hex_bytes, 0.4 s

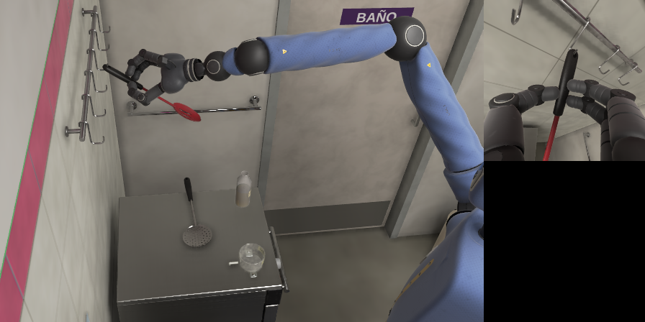R -258 827 1200, -92 35 19, 0 -50 87, 10, tips 0 -19 159, 15 14 161, -15 14 161. Camera 1473, 4 68 73, 100 -6 0

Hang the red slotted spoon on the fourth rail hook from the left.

7C477A8FD679B1D93EFFF8008008008008008008007F37F8
